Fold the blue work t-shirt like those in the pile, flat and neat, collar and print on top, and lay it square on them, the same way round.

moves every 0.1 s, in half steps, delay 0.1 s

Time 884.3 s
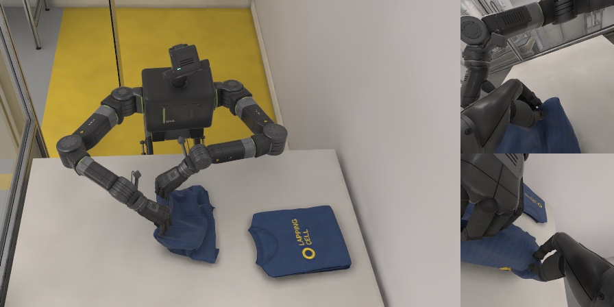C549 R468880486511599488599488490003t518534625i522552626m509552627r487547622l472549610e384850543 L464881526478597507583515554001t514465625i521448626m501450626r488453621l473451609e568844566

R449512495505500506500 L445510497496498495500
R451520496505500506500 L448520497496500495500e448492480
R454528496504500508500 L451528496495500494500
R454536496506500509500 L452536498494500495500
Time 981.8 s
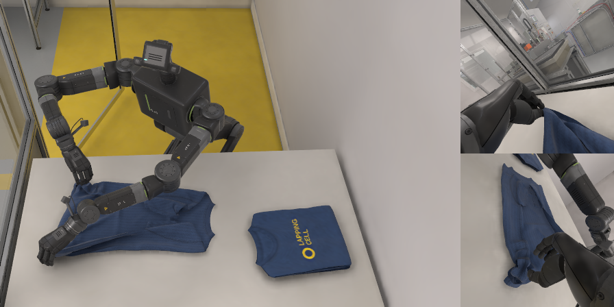C549 R386891547492600498573504432034t515522625i521572625m504571625r487572622l472573609e340858632 L371893458466588467563547561000t513461625i522449626m504449626r487453622l472451609e471860528

R502496501
hold
hold
R501498506500504500500t500503500i500497500m500497500r500497500l500498500
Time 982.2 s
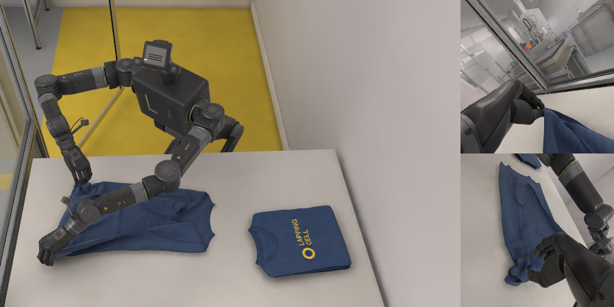C549 R386891548492600499572505431034t515522625i521572625m504571625r487572622l472573609e340858632 L371893458466588467563547561000t513461625i522449626m504449626r487453622l472451609e471860528

R497498510499508502500t500505499i500498500m500499500
R493498517499512502500t500511498i500496499m500498499
R489500522499516502500t500502500i500499500m500499500
R486502529499522502500t500504499i500497500m500498500
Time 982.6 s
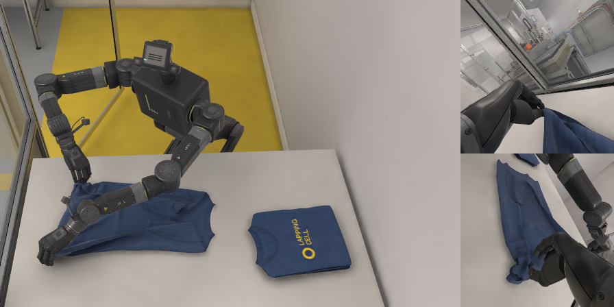C549 R385891549491600498569505428026t515528624i521569625m504569625r487569622l472572609e340858635 L371893458466588467563547561000t513461625i522449626m504449626r487453622l472451609e471860528

R485504531497526500500t500495501i500500501m500500501
R484508533497530500500
R483512534499532502500
R485514531498534503500e492494539
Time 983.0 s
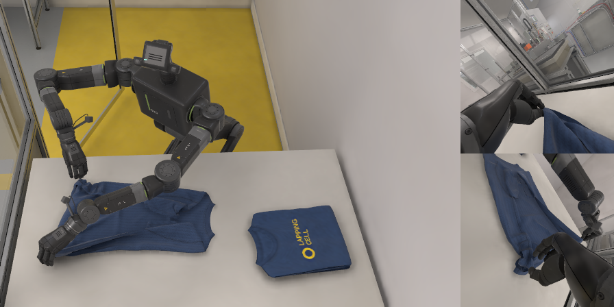C549 R381892555490600499555504417026t515527624i521568626m504569626r487569622l472571609e337858643 L371893458466588467563547561000t513461625i522449626m504449626r487453622l472451609e471860528

R486514527498536503500
R490514520498536503500
R493518517499534502500
R497520510499530502500
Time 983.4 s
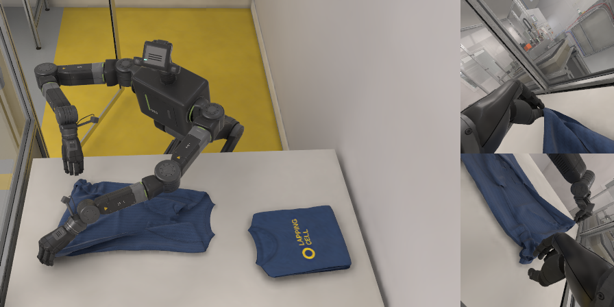C549 R378895560488599500533504406028t515525624i521568626m504569626r487569622l472571609e336857650 L371893458466588467563547561000t513461625i522449626m504449626r487453622l472451609e471860528

R501520506497524500500
R502524501497518500500
R502526501497510500500
R502526501497506500500
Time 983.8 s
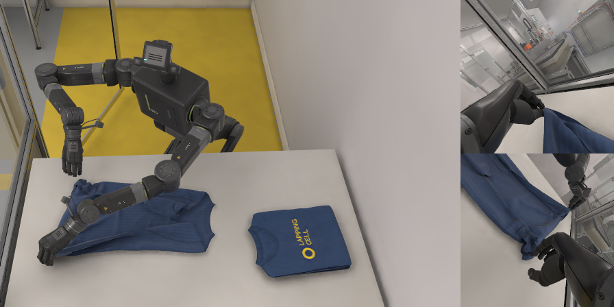C549 R377900562488599500516502401028t515525624i521568626m504569626r487569622l472571609e336859651 L371893458466588467563547561000t513461625i522449626m504449626r487453622l472451609e471860528

R503524500497504500500
R503522500497504500500
R503518500497504500500
R503514500
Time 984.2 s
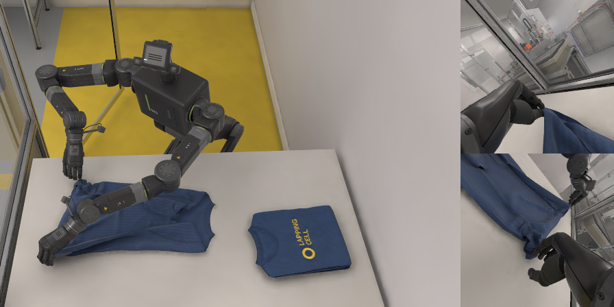C549 R377905561488599499512500401028t515525624i521568626m504569626r487569622l472571609e336862651 L371893458466588467563547561000t513461625i522449626m504449626r487453622l472451609e471860528

R503510500500502500500
hold
hold
R502498501
